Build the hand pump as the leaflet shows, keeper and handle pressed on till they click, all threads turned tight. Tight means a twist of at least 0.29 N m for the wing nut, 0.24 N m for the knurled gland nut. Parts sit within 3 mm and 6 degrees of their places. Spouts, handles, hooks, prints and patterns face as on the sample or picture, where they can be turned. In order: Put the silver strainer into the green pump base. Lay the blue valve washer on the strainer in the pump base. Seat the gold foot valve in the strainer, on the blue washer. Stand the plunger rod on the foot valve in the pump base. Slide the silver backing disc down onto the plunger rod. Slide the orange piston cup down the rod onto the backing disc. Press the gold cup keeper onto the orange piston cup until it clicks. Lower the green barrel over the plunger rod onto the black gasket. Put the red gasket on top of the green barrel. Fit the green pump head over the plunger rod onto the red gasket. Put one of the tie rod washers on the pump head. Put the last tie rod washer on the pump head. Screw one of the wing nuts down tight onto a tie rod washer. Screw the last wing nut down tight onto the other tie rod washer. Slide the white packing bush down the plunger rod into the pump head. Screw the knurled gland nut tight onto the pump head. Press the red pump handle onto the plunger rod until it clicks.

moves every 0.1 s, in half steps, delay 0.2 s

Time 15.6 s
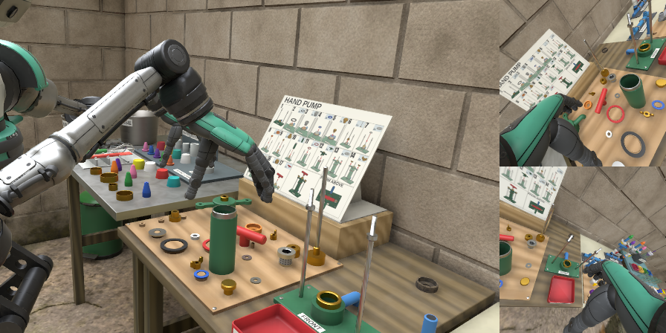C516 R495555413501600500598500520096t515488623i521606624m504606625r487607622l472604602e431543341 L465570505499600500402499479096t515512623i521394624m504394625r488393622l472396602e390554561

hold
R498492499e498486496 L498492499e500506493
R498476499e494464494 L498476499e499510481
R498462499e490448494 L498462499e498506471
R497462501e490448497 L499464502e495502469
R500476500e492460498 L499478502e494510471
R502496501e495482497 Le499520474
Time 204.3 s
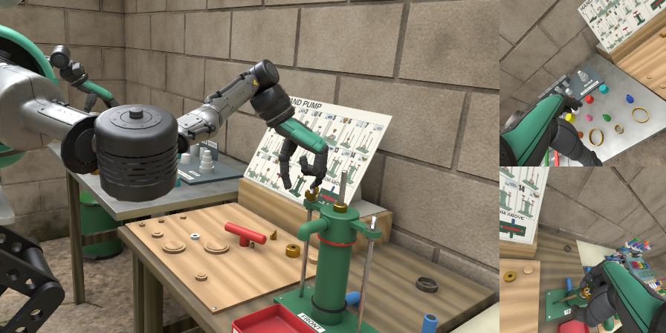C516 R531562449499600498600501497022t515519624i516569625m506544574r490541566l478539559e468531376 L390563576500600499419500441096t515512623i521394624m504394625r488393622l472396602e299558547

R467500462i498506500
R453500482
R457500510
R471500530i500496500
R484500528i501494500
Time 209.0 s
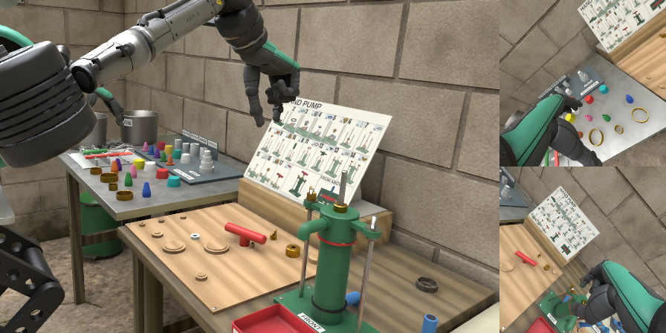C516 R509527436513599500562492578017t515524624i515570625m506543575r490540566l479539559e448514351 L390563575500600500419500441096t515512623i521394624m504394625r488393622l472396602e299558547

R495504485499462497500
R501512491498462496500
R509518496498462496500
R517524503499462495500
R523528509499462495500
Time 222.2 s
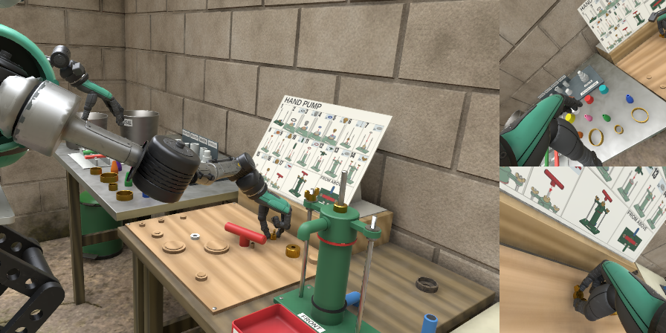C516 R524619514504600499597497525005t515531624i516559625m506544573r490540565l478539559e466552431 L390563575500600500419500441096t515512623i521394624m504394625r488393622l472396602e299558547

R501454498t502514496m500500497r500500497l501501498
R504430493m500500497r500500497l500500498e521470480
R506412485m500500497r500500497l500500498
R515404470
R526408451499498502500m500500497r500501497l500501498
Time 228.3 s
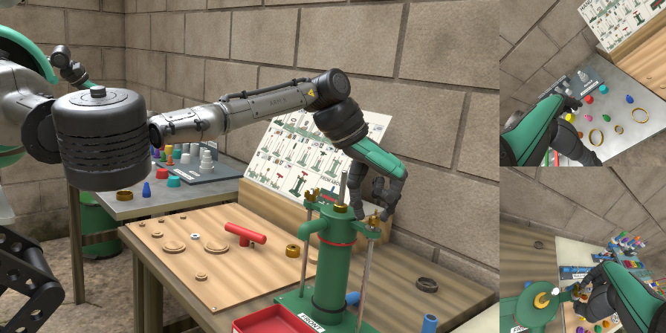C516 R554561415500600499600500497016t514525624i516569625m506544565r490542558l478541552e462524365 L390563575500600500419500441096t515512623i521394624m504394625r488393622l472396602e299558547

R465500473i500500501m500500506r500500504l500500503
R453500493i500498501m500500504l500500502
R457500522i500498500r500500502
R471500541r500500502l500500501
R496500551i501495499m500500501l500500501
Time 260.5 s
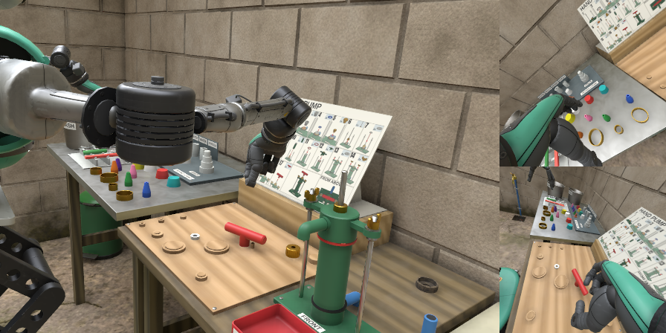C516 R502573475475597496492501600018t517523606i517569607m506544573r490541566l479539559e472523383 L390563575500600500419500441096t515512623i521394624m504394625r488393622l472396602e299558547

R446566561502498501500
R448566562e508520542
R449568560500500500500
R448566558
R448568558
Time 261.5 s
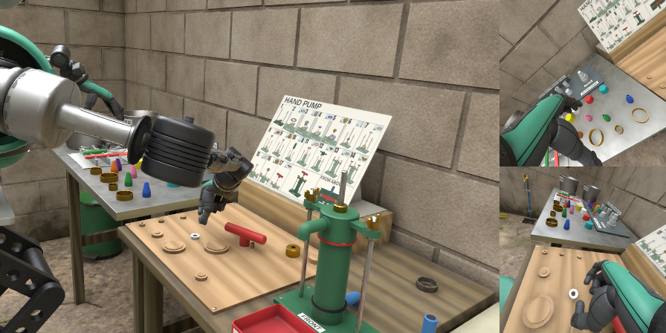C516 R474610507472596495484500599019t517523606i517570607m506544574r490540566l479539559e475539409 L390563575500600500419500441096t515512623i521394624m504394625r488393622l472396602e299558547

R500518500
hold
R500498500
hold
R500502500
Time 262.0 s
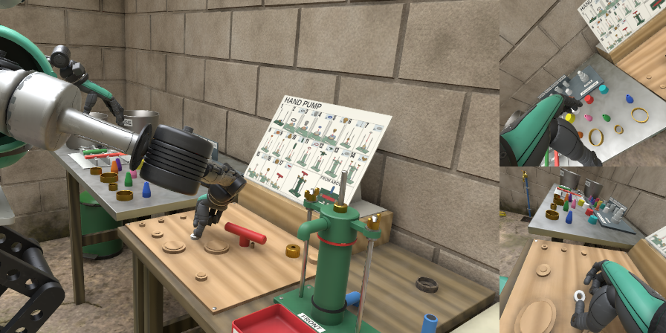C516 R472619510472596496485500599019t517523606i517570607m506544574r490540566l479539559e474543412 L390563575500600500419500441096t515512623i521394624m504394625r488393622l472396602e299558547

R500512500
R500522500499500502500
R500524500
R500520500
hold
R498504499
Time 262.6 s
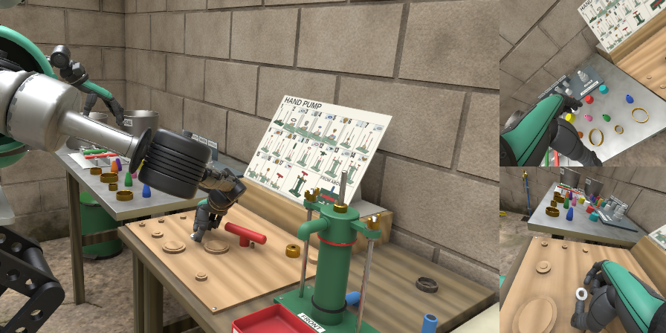C516 R472623510471596495485500599019t517523606i517570607m506544574r490540566l479539559e473545414 L390563575500600500419500441096t515512623i521394624m504394625r488393622l472396602e299558547

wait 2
Rt500500501
hold
Rt500504501i500495501
Rt500505500
Ri500495500
Ri501495500
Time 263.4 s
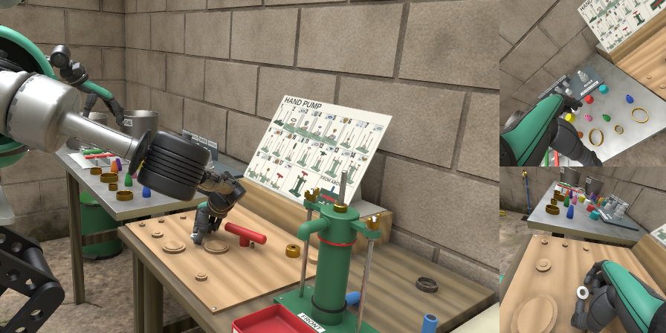C516 R472624510471596495485500599018t517523606i517569608m506544574r490540566l479539559e472546414 L390563575500600500419500441096t515512623i521394624m504394625r488393622l472396602e299558547

Rt500502500i501495500
Rt500502500i500495500
Rt500499500i500499499
Rt500501499i500498498m500500499r500500499l500500499
Rt500503499i500497498m500500497r500500497l500500497
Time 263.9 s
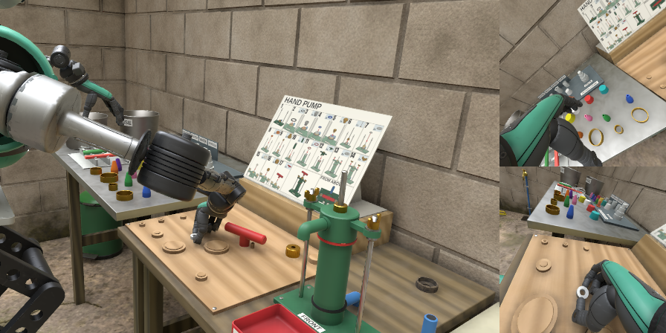C516 R471624510471596495485500599010t517528606i518562608m506543574r490540566l479539559e472546414 L390563575500600500419500441096t515512623i521394624m504394625r488393622l472396602e299558547

hold
R500502500i501496499m500500497r500500497l501500497
R500502500t500502499m500500497r500500497
Rm500500497l501501498
Rm500500497r500500497l500500498
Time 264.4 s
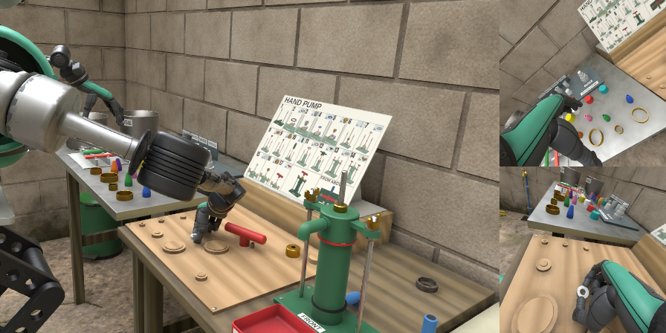C516 R472624509471596495485500599008t518529606i518562608m506544571r490540563l479539556e472546414 L390563575500600500419500441096t515512623i521394624m504394625r488393622l472396602e299558547

hold
Rm500500497r500501498l500501498
hold
R500496500
R500486500m500501499r500501499
R500476500t499501499
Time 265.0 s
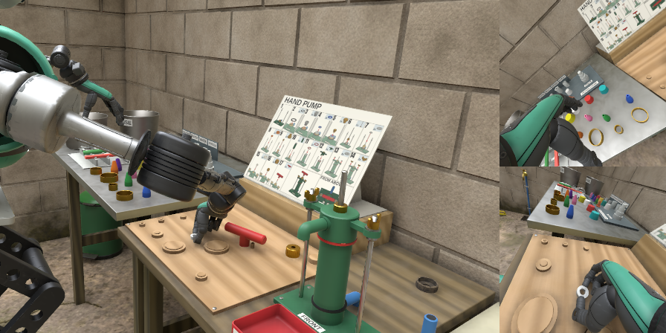C516 R472624509471596495485500599008t518530606i518563608m506544565r490541559l479541553e472546414 L390563575500600500419500441096t515512623i521394624m504394625r488393622l472396602e299558547

R500470500t499500500i500496499m500500501r500501500l500500501
R502460497m500500502r500500501
R508442493m500500502r500500502l500499502
R520428482498502499500t500501499m500500502
R534418465498506499500e512454456
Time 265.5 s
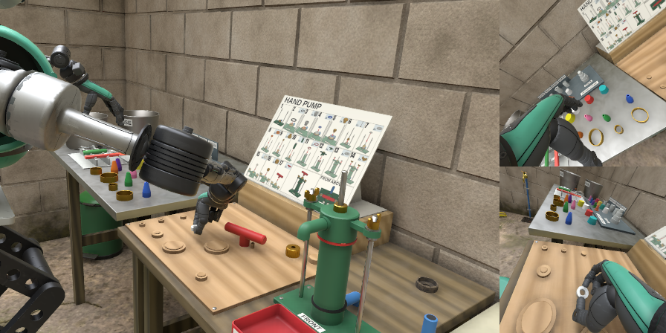C516 R472616509471596495485500599009t517529607i518562608m506544566r490542559l478541553e474543412 L390563575500600500419500441096t515512623i521394624m504394625r488393622l472396602e299558547

R546416453500508500500e508454447
R551418448499510502500e502462445
R553422445499512502500e497466445
R554424443499514502500t500502499i501496498e494468446
R556424443499514502500m500500499r500500499l500501499e491470448
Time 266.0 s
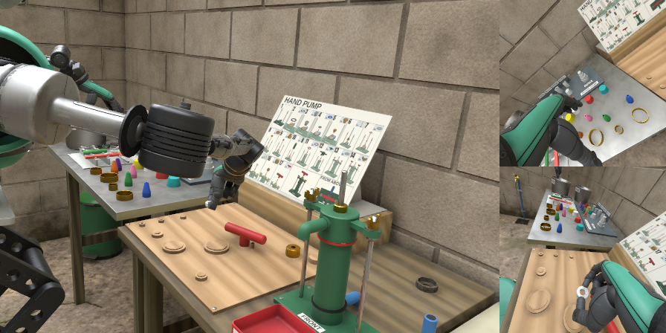C516 R483594498472596497492501600009t517529606i518562608m506544568r490542560l478540554e476532399 L390563575500600500419500441096t515512623i521394624m504394625r488393622l472396602e299558547

R557426441499514502500m500500498e489472452
R557430438500516500500r499501498l500501498e488476456
R557430438500516500500e486476457
R558432436497516501500t499500499i500497498l501500500
R557434434497516501500m500500501r500499501l501499501
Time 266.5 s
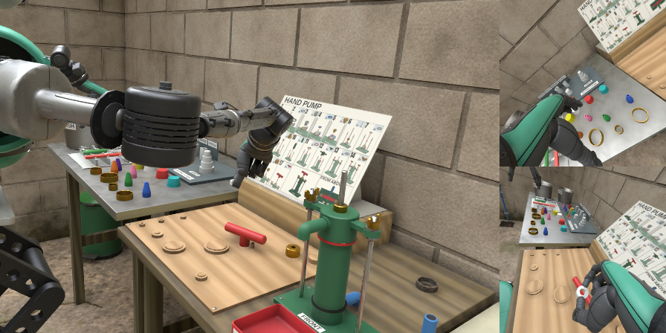C516 R498574482471596502507500600008t518529606i518562608m506544566r490542558l478541553e473524385 L390563575500600500419500441096t515512623i521394624m504394625r488393622l472396602e299558547

R557438434500516500500m500500502l501499502
R559440430500518500500r500499502
R560442428497516501500
R563446428497514501500
R565452427498514499500
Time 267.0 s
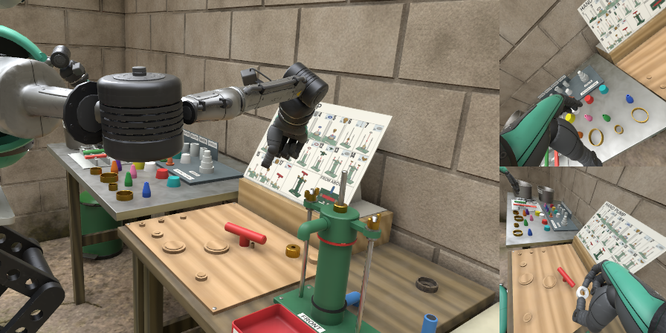C516 R514557463471596506523501597009t517529606i518562608m506544567r490541560l479540554e469520376 L390563575500600500419500441096t515512623i521394624m504394625r488393622l472396602e299558547

R566458425500514500500e502486501
R569466425500512500500t500502499e506486510
R572474424498510499500i500496498m500500499r500501499l500500499e511484520
R570482427498506499500t500503499i501495498r500501498l500501499
R566488434m500500498l500501498
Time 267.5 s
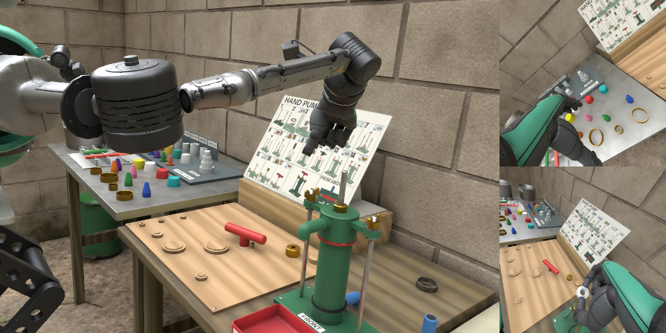C516 R533545443472596509535501594009t517529606i518562608m506544567r490541560l479540555e469516375 L390563575500600500419500441096t515512623i521394624m504394625r488393622l472396602e299558547

R549502452
R523522476498500499500r500500499
R507524492i501495498
R501512498t500500499i501496498l501500501
R500502500m500500501r500500501
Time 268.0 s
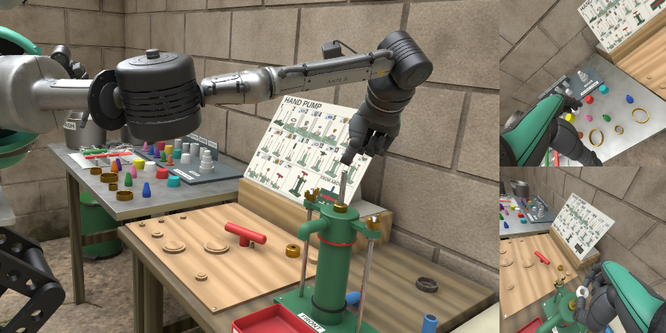C516 R545546430472595509537502593008t517530606i518563608m506544565r490542558l478541553e473514384 L390563575500600500419500441096t515512623i521394624m504394625r488393622l472396602e299558547

Rm500500502r500500502
Rl500499501
R500504500
R500510500503500499500
R498512499504500498500
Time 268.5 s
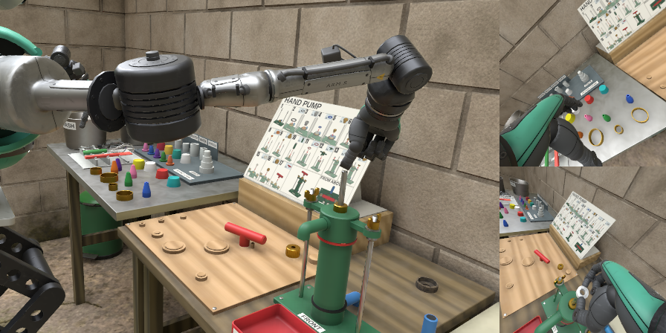C516 R545547430472596509537502593009t517529606i518562608m506544567r490542560l478540554e473515384 L390563575500600500419500441096t515512623i521394624m504394625r488393622l472396602e299558547

R498510499
R500508500
R500508500
R499508502
hold
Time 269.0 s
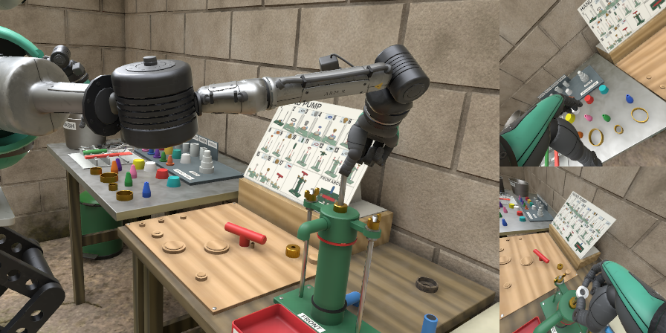C516 R545550430473596510537500593009t517529606i518562608m506544567r490542560l478540554e472516382 L390563575500600500419500441096t515512623i521394624m504394625r488393622l472396602e299558547

hold
hold
R500516500
R500532500
R500542500
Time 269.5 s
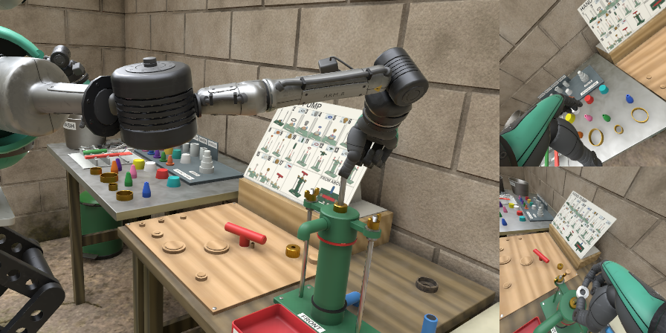C516 R545551430473596510537500593009t517529606i518562608m506544567r490542560l478540554e472517382 L390563575500600500419500441096t515512623i521394624m504394625r488393622l472396602e299558547

R500544500t500502499
R500544500t500503499i500496499m500500499r500500499
R500542500i500495499l500501499
R500536500t500503499m500500498r500501498l500501498
R500528500i501494498m500500497r500501498
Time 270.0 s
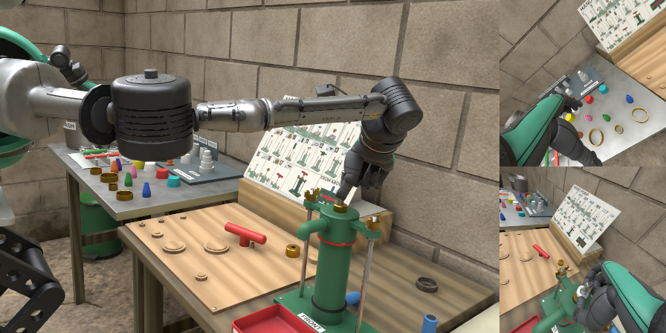C516 R545561430473596510537500593008t518530606i518562608m506544567r490542560l478540554e472520381 L390563575500600500419500441096t515512623i521394624m504394625r488393622l472396602e299558547

R500518500r500501498l500501498
Rm500501498r500500498
hold
hold
R500504500
R500502500t499502499i501495498
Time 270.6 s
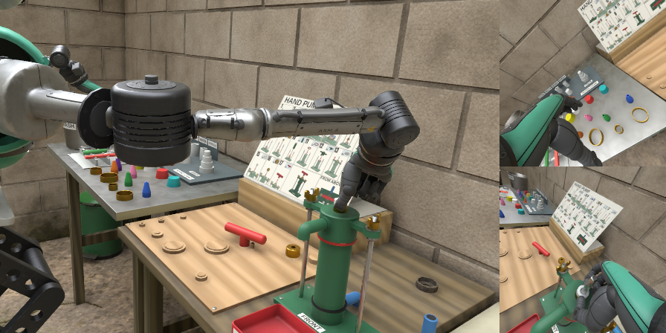C516 R545565430473596510537500593008t518530606i518563608m506545563r490543556l478542551e471522381 L389563575500600500419500441096t515512623i521394624m504394625r488393622l472396602e299558547

R500500500t500501500i500498500
Rt500499500i500501500
Rt500498500i500501500
Rt500497500i500502499
Rt500497500i500502500
Rt499495500i499506500m500499502r500499502l500499501
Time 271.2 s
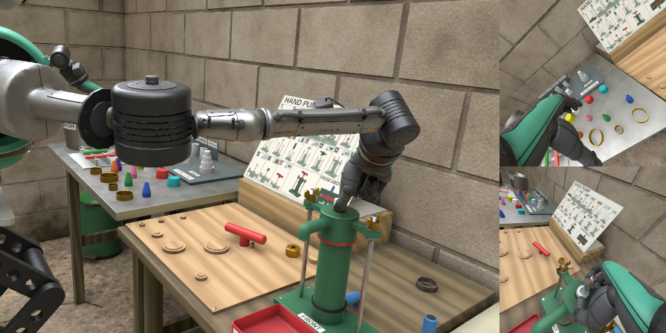C516 R545565430473596510537500593011t518529606i518564608m506545563r490543556l478542551e471522381 L390563575500600500419500441096t515512623i521394624m504394625r488393622l472396602e299558547

Rt499497500i499505500m500499505r500497503l500500503
Rm500498507r500498506l500499504
Rm500499507r500499504
R500496500m500500505r500500503l501498505
R500480500m500501503r500500502l501498503
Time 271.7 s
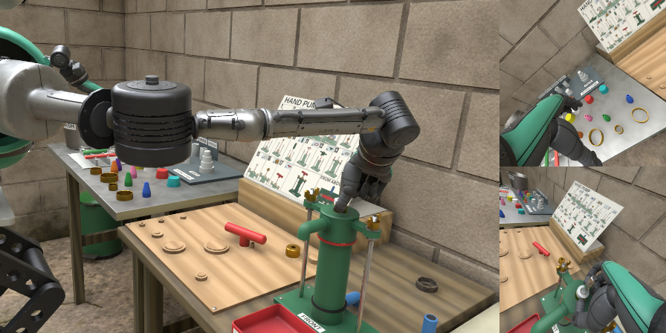C516 R545565430473596510537500593017t517524606i517570608m506543569r490540561l478541555e471522381 L390563575500600500419500441096t515512623i521394624m504394625r488393622l472396602e299558547

R500462500m500501502r500500502l501499503e498482499
R497446501r500500502e500474500
R497438501501500498500m500500501r500500502
R499446502499500497500r500500502l500500501
R499464502
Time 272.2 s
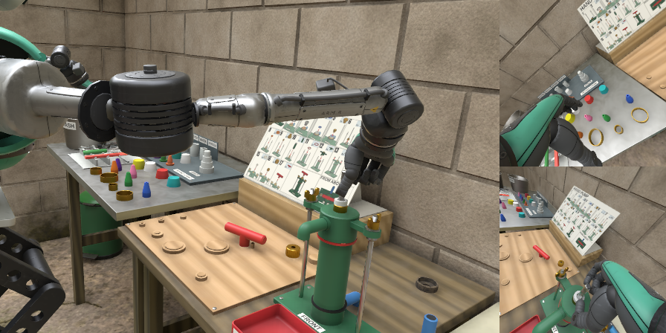C516 R545556430474596510537500593018t517524606i517570608m506544574r490540565l479539559e471519380 L390563575500600500419500441096t515512623i521394624m504394625r488393622l472396602e299559547

R501480503
hold
hold
hold
hold
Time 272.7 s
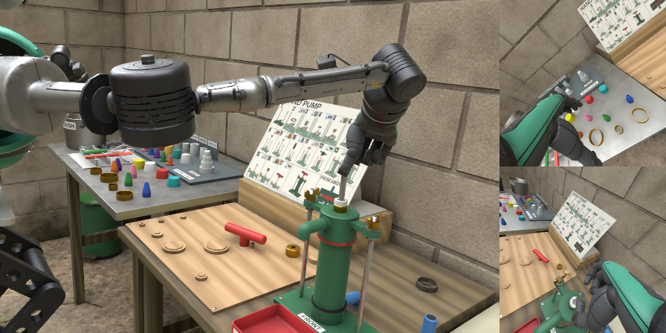C516 R545550430474596510537500593018t517524606i517570608m506544574r490540566l478539560e472516381 L390563575500600500419500441096t515512623i521394624m504394625r488393622l472396602e299558547

Rt500498504i500503505m500500504
Rt501489514i501514515m499503522
Rt502476517i502527516m498525542
Rt501469511i506526509m500549542
Rt498477503i506518501m501556525
Rt497489500i505509499m502535507
Rt497495499m501518500
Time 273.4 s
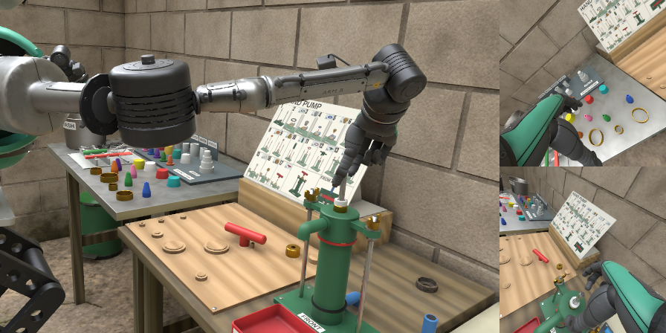C516 R545550430474596510537500593078t519496624i521600625m505579622r490540566l478539560e472516381 L390563575500600500419500441096t515512623i521394624m504394625r488393622l472396602e299558547

Rm500506500
Rt499501500i500499500m500499500
R498488508t500510501i500494501m500490500
R496472519t500516501i500489501m500487500
R494462538t500515501i500486501m500487501
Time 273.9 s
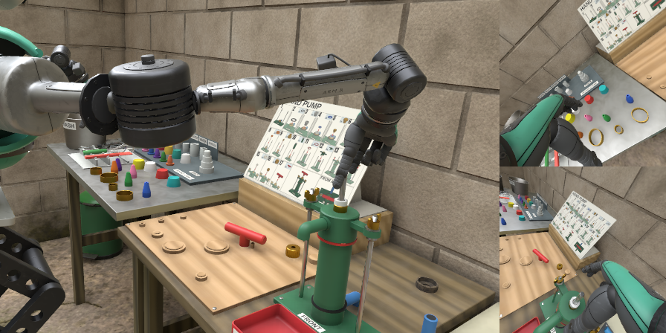C516 R545549431474596510537500593096t515490623i524605624m506603625r490540566l478539560e472516381 L390563575500600500419500441096t515512623i521394624m504394625r488393622l472396602e299558547

R490458561499498497500t500513500i500488500m500487500
R485472582500498493500t500513500i500489500m500488500
R482498594499498490500t500512500i500489500m500488500
R483524597497496489500t500505500i500488500m500495500
R485544593497496489500t500503500i500495500m500495500e507506520
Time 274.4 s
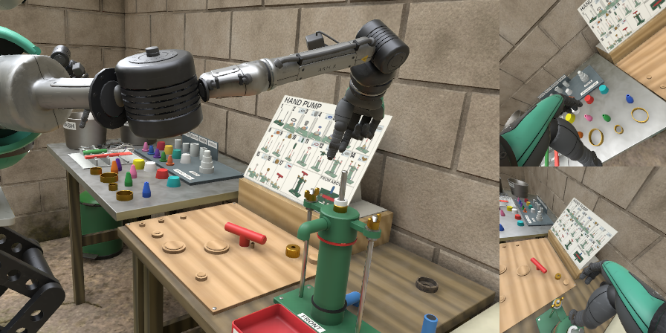C516 R542541446478597509536499593056t515513624i524585625m506582625r490540566l478539560e473514385 L390563575500600500419500441096t515512623i521394624m504394625r488393622l472396602e299558547

R489562584497496489500t500502500i500495500m500497500
R489572575498496487500t500503500i500499500r500500499l500500499
R488582565498496487500t500501500i500498500r500501500l501500500
R488586560498496487500t500503500i500498500m500498500
R487588557498496487500t499500500i500499500m500499500r500500501
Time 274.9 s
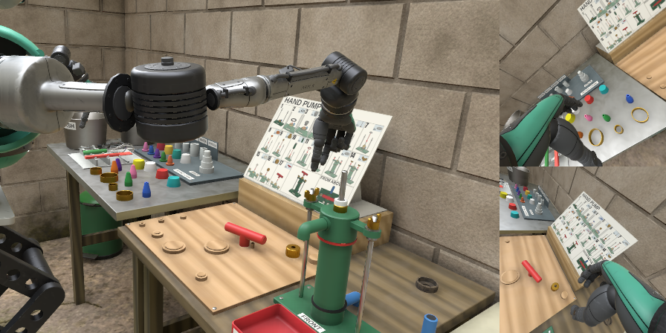C516 R539557469488599505532499595042t515519624i524576626m506575625r490540566l478539559e475517391 L390563575500600500419500441096t515512623i521394624m504394625r488393622l472396602e299558547

R487590555498496487500t499500500
R489590551498498487500t500499500m500501500e504524525
R490592550497498489500e504524533
R490594545498498492500e503530539
R492596542499498495500
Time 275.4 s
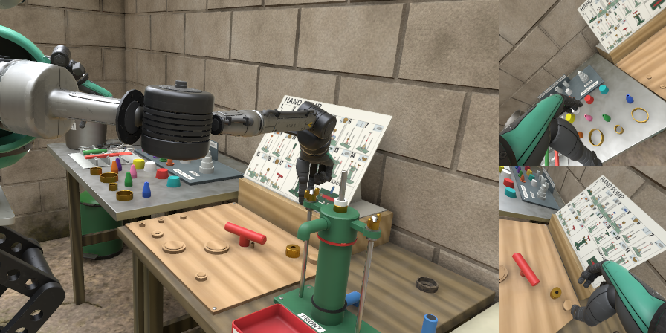C516 R536581484499600502528498596040t515519624i524574626m506575625r490540566l479539560e476525397 L390563575500600500419500441096t515512623i521394624m504394625r488393622l472396602e299558547

R494590531
R494586518501500498500
R499568506
R499548502
R500526500
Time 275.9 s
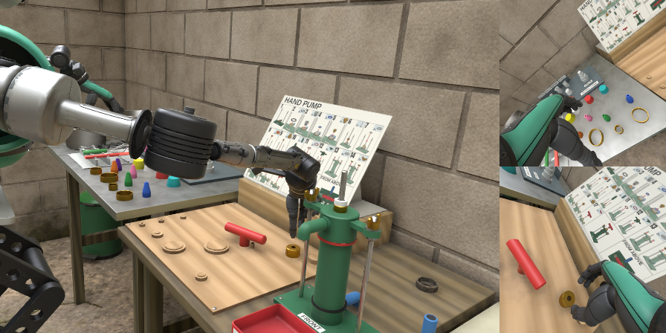C516 R535606493502600501527498596041t515519624i524574626m506575625r490540566l479539560e476535407 L390563575500600500419500441096t515512623i521394624m504394625r488393622l472396602e299558547

hold
hold
hold
hold
R501516498
R501530498
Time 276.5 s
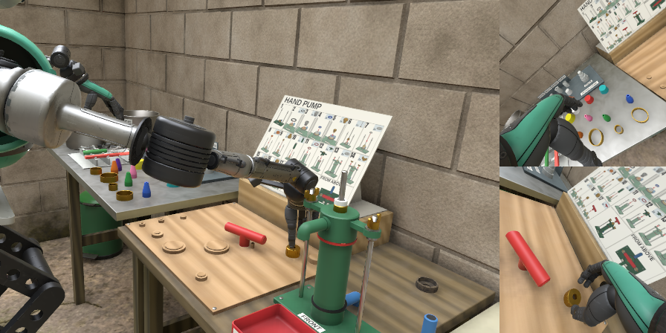C516 R535611493502600502527498596041t515519624i524574626m506575625r490540566l479539560e475539410 L390563575500600500419500441096t515512623i521394624m504394625r488393622l472396602e299558547

R500534500
R499526502
R500516500
hold
hold
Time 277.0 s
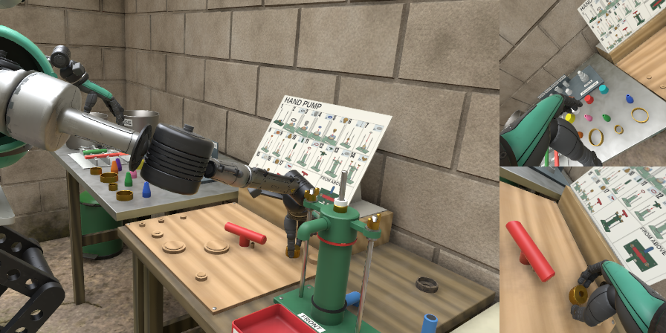C516 R535618493502600502527498596041t515519624i524574626m506575625r490540566l479539560e474542412 L390563575500600500419500441096t515512623i521394624m504394625r488393622l472396602e299558547

Rt500503500i500497500m500497500
Rt500505500i500494500m500495500
Rt500505500m500495500
Rt500505500i500494500m500495500
Rt500505500i500499500m500495500
Rt500499500m500495500
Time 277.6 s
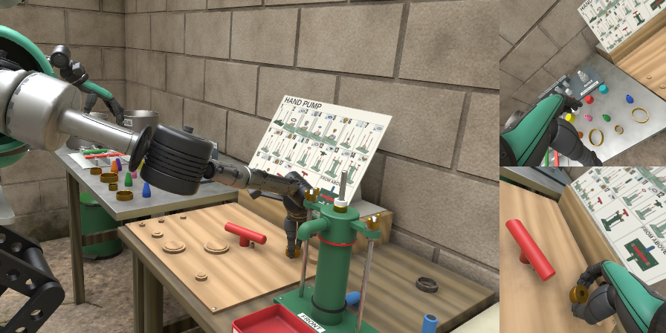C516 R535618493502600502527498596031t515523625i524569626m506570625r490540566l479539560e474543412 L390563575500600500419500441096t515512623i521394624m504394625r488393622l472396602e299558547

Rt500504499i499496499m500499499
Rt501511497i499493498m500497498r500500498l500500498
R500496500t501512497r500500497l500500497
R500478500t501513497i499493498m500495498r500500497e507482492
R500456500r500500497l501500497
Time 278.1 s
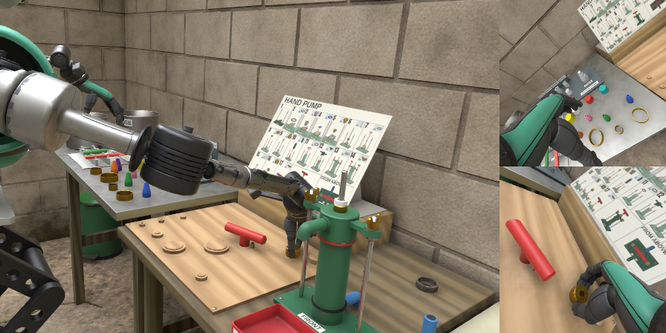C516 R535618493502600502527498596028t515524624i524568625m506568625r490540565l479539559e474543412 L390563575500600500419500441096t515512623i521394624m504394625r488393622l472396602e299558547

R501432498t501513497r500500497
R500414496t501514497i499492499m500494499r500500497l501501498
R502404485t501516496i499491498m500494498r500500497l500500498
R503400474500498500500t502517496i499490498m500493498r500500497l500500498e505452459
R507402465l500500498e502454457
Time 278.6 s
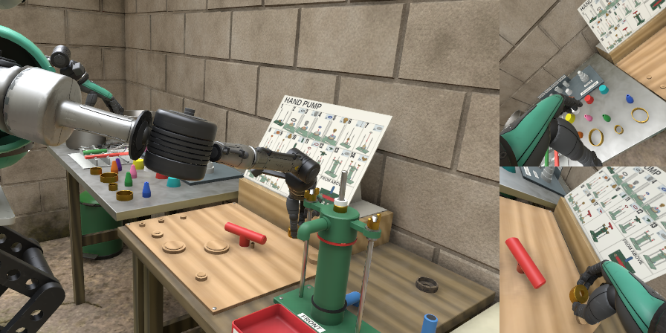C516 R535602492503600502527497596028t515525624i524568626m506567625r491540561l480540555e476535407 L390563575500600500419500441096t515512623i521394624m504394625r488393622l472396602e299558547

R506404457r499501498l500501498e499460458
R508406451e496466459
R509408449499498502500e493468461
R508412447r500501499l500501499e492472465
R507412444500498500500e492474465
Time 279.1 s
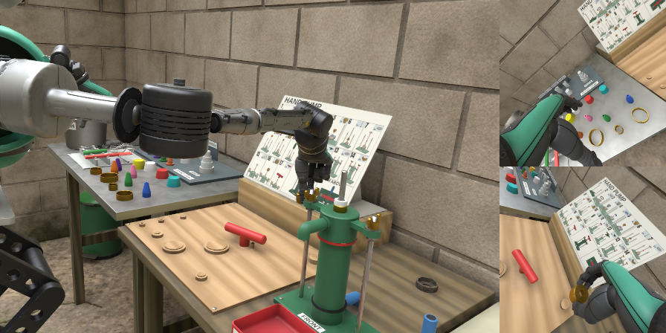C516 R537576481503600502526497596027t515525624i524568626m506567625r490541557l479540552e476524395 L390563575500600500419500441096t515512623i521394624m504394625r488393622l472396602e299558547

R508414438500498500500e487474462
R509418433r500502499l500501500
R507422432
R505426427499498502500
R507430423
